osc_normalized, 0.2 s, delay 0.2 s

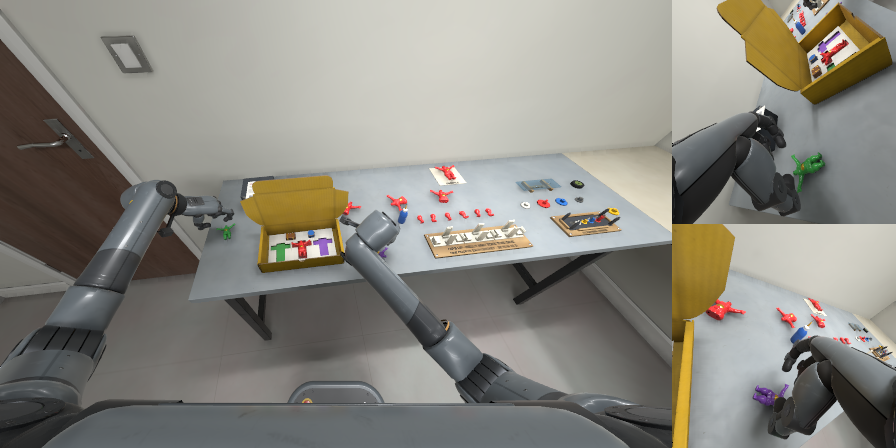R 536 -128 62, 3 7 -100, 80 -60 -2, 23, tips 17 19 108, 26 74 109, 6 43 74, -13 40 67. L 616 400 69, 20 8 -98, -57 82 -4, 24, tips 17 -18 108, 26 -73 109, 6 -43 75, -13 -41 67. Base. Head 0 50. Camera 127 1 645, 64 0 -77, 0 -100 0

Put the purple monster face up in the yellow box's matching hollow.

[0.003, -0.011, -0.120, 0.000, 0.001, 0.005, 0.52, 0.000, 0.000, 0.000, 0.000, 0.000, 0.000, 0.000, 0.000, 0.000, 0.000, 0.000, 0.000, 0.000, 0.000, 0.000, 0.000, 0.000, 0.000, 0.50, 0.000, 0.000, 0.000, 0.000, 0.000, 0.000, 0.000, 0.000, 0.000, 0.000, 0.000, 0.000, 0.000, 0.000, 0.000, 0.000, 0.000]
